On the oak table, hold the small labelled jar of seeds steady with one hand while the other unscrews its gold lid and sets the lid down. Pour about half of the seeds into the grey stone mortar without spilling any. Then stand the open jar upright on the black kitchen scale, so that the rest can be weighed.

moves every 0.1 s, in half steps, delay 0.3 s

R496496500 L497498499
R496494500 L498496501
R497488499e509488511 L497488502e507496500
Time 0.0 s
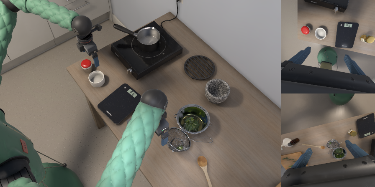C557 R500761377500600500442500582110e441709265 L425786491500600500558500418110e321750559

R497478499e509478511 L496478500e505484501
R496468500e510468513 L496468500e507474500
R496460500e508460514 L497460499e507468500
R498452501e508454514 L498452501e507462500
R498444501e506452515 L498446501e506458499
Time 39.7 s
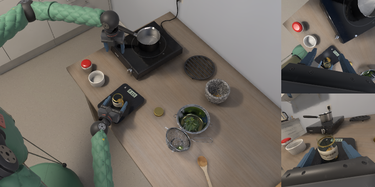C557 R455845469537521590592501462088e444835292 L453800513500600500598500482073e337767558

hold
R499496498500500500460
R499496498500500500460
R499498498500500500460
R499498498500500500460
R499498498500500500490
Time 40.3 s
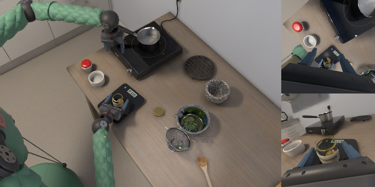C557 R455845470538521590592500462075e445835294 L452800513500600500598500482073e337767558

R499498498500500500490
R497498499500500500490
hold
hold
R500498500
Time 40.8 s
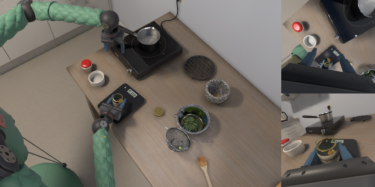C557 R455845469537521590592501462060e445835294 L452800513500600500598500482073e337767558

hold
hold
hold
R499492498
R499482498
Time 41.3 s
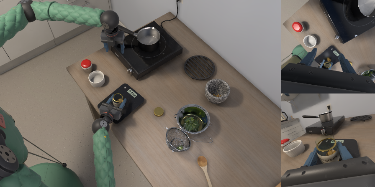C557 R455845470537521590592500462060e445835294 L452800513500600500598500482073e337767558

R497458499
R497436499
R500422500
R504416500500502500500e535476517
R513418499500506500500e529480523
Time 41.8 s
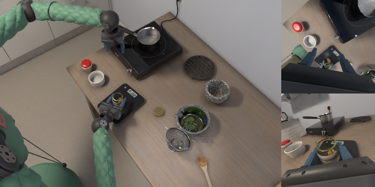C557 R455839470538521590592501462060e449832295 L452800513500600500598500482073e337767558

R524418502502510499500e532480528
R544432505501514497500e529482530
R564450507500518500500
R584470510500520500500
R604486512500522500500
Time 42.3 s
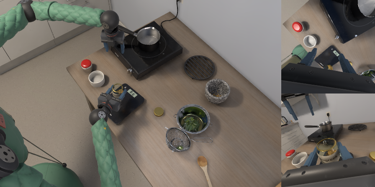C557 R460818470542520588590500457060e457826300 L452800513500600500598500482073e337767558

R618494513500522500500
R625496513500522500500
R631496515502522499500
R632496514502522499500e512500549
R632494514500522500500
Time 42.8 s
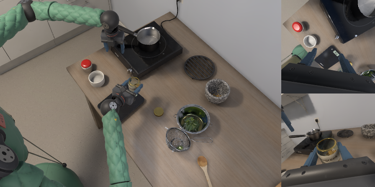C557 R487813473558521579580500440060e462823307 L452800513500600500598500482073e337767558

R632496514500524500500
R635496515500524500500
R633498516500522500500
R637494514500522500500
R632496514500524500500e514490584
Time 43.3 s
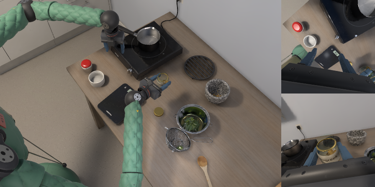C557 R523813478573520565566501425060e467821320 L452800513500600500598500482073e337767558

R636496512501528506500e511488600
R630498513506534515500
R624496512516542528500
R613500509524550542500
R598500506536556551500
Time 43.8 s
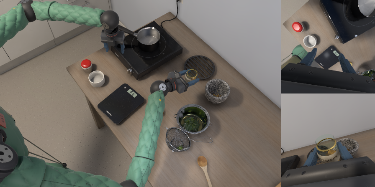C557 R561813482585523547547503412060e471817341 L453800513500600500598500482073e336766558

R576500505546558552500
R552504502553556548500
R535502501558554545500
R520508498563552538500
R508512498565552532500 L500496496
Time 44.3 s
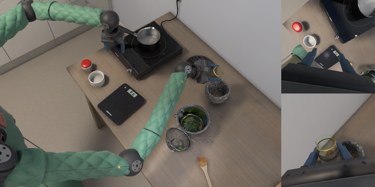C557 R590815484584552515488546412060e470809374 L452800513500600500598500482073e336766558

R502516499568550526500
R497512499570550518500
R496512498570550510500
R497510499572550505500
R499504498565544497500 L499496498
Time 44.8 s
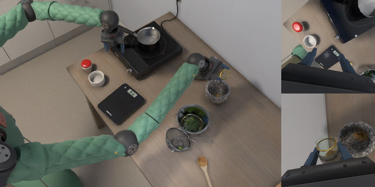C557 R592818484574566516441574469060e464809388 L452800513500600500598500482073e336766559

R499500498559538494500
R501496497549528493500
R500496500539518492500
R499494498532510491500
R499496498526502492500
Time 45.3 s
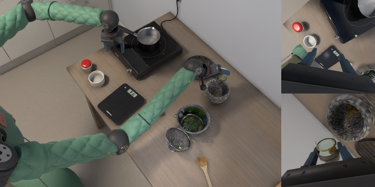C557 R592820484581555521441574533060e453819392 L452799513500600500598500482073e336766559

R499494498518500495500
R499496498511500496500
hold
R501496497503500498500
hold
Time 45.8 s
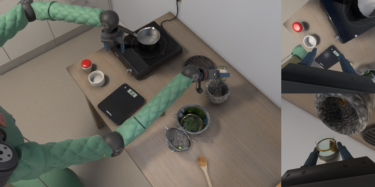C557 R592820485585544528448566553060e449823391 L452799513500600500598500482073e336766559

hold
hold
hold
hold
R499494494
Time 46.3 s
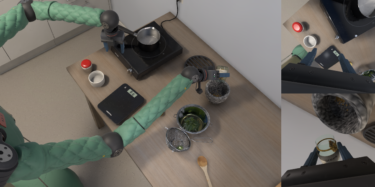C557 R593820485586542529449566555060e448824391 L452800513500600500598500482073e336766558

hold
R500496496
hold
hold
R499500498503500501500
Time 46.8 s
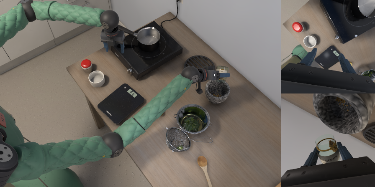C557 R593820485586543529449566555060e448824391 L452799513500600500598500482073e336766558

R499504498506500499500
R498510497508500498500
R498514497511500496500
R499508498514500497500
R499504498512500498500
R501498497508500498500
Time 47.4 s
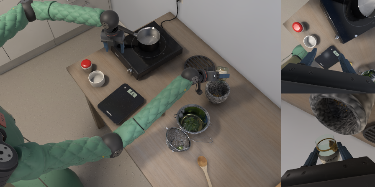C557 R593822485586540531449564558060e447825390 L452800513500600500598500482073e336766558

hold
hold
hold
hold
hold
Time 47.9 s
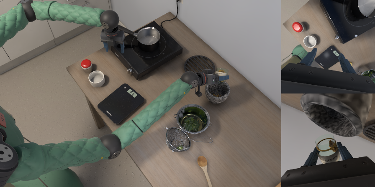C557 R593823485587536534450560562060e446827390 L452800513500600500598500482073e336766559

hold
R498496497506500499500
R498496497510500497500
R498496497502500499500
R500496496492500502500
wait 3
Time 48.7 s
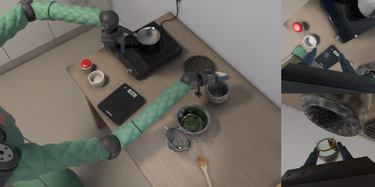C557 R593823485587536534450561562060e446827390 L452799513500600500598500482073e336766558

hold
hold
hold
hold
hold
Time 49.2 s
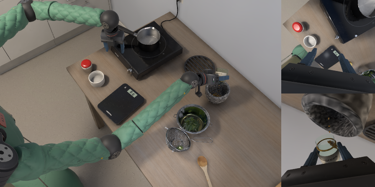C557 R593823485587536534450561562060e446827390 L452800513500600500598500482073e336766558

hold
hold
hold
hold
R499496498497498502500
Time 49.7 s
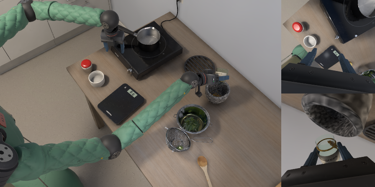C557 R593823485587536534450561562060e446827390 L452800513500600500598500482073e336766558

R499494498492494502500
R498486497479488503500
R498478497462478506500
R498470497444466507500e566444483
R497470495430458506500
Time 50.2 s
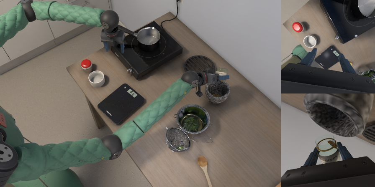C557 R592822485584542535445566551060e448826388 L452800513500600500598500482073e336766558

R497470495419454500500
R499472494415450493500
R499480494418448485500
R496488493420448477500
R487490494421448467500
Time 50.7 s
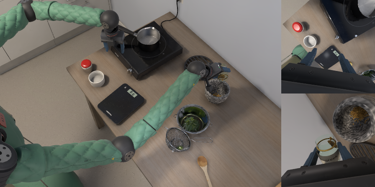C557 R592816485571564528441577474060e465811381 L452800513500600500598500482073e336766559

R475492493426446459500
R458490492430442450500
R441490490439438445500
R419490491446436439500
R398492491457436437500 L500498496
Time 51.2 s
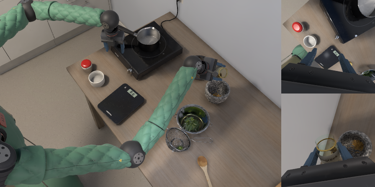C557 R587814484580555521488550414060e474806367 L452800513500600500598500482073e336766559

R377494490468440444500e498524379
R368494486482448457500
R363494486492460474500
R360494486497468486500 L498496501
R358494485501474495500
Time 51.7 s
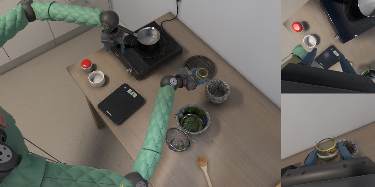C557 R556813481581524554555503416060e475812333 L452800513500600500598500482073e336767558

R359496484502476499500
R359496484503478501500
R362498485503478501500
R359508484503478501500e476520463
R359516484501478502500e472524468
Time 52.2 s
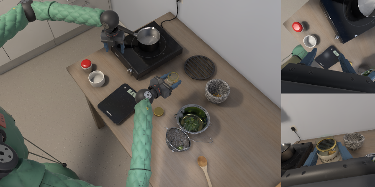C557 R522813477569521569571500429060e471814314 L452799513500600500598500482073e337767558

R361528483501478502500 L499498498
R361536483502478499500
R369542485502478499500
R379546486501480502500
R396546488501482502500
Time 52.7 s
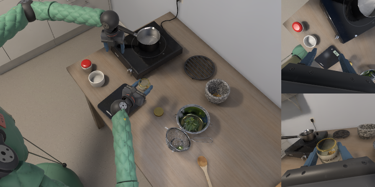C557 R481821472552521583585499447060e464820302 L453800513500600500598500482073e337767558

R413548490501484502500
R431548491500486500500
R452546493502490499500
R470542496
R485532497500498500500
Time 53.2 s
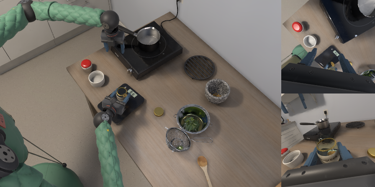C557 R459833469540521589591500459060e455826296 L453800513500600500598500482073e337767558

R492524498
R497516499
R500512500
R499512498
R499508498
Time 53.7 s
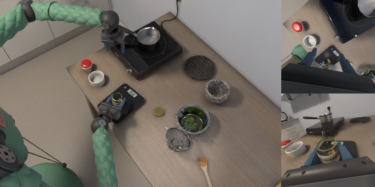C557 R455842469538521590592500461060e450830294 L453800513500600500598500482073e337767558

R497504499
hold
hold
hold
hold
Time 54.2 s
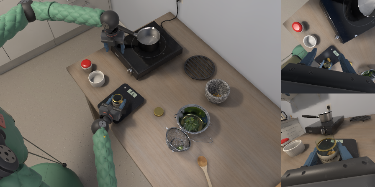C557 R455845469538521590592500461060e449831294 L453800513500600500598500482073e337767558

hold
R500500500
hold
hold
R498500501500500500531
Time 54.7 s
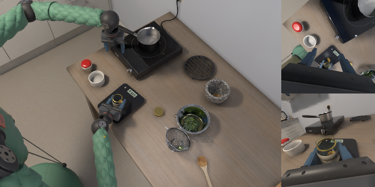C557 R455845469538521590592500461060e449831294 L453800513500600500598500482073e337767558

hold
hold
R499498498
hold
hold
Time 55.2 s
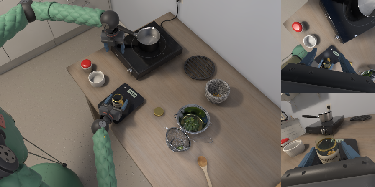C557 R455845469538521590592500461091e449832294 L453800513500600500598500482073e337767558

R498496497
R497490495
R494478490
R491454480e515482489
R486432471e522472483
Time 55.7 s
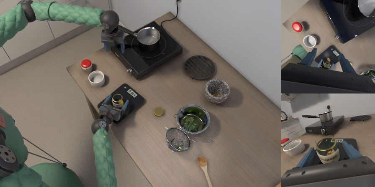C557 R455844468538521590592500461091e449831294 L453800513500600500598500482073e337767558

R486416467e531462482
R487412469e535458485
R495408468e538454485
R508412466e539448480
R530426448e535434452
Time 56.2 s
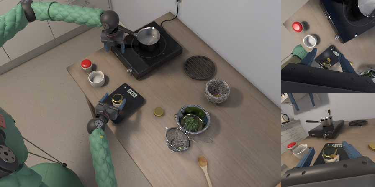C557 R452827461538521590592500461091e455823289 L453799513500600500598500482073e337767558

R548444426 L497496499
R559466411
R561486410
R564496410
R555498423
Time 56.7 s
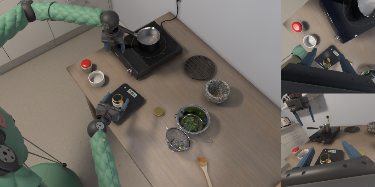C557 R461810445538521590592500461091e462804272 L453800513500600500598500482073e337767558

R540498445
R522498469
R506498487
hold
hold
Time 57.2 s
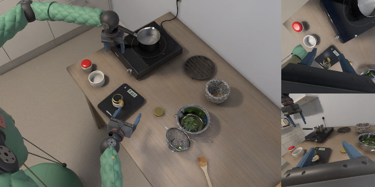C557 R474810427538521590592500461091e458787253 L453799512500600500598500482073e337767558

hold
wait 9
R497498502
hold
hold
hold
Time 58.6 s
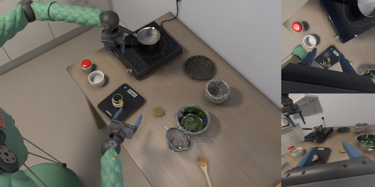C557 R474810427538521590592500461091e458787252 L453800512500600500598500482073e337767558

hold
hold
hold
hold
hold
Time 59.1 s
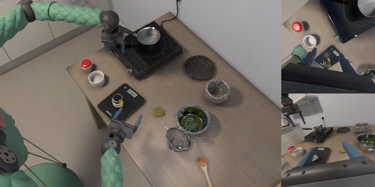C557 R474810427538521590592500461091e458787252 L453800512500600500598500482073e337767558

done
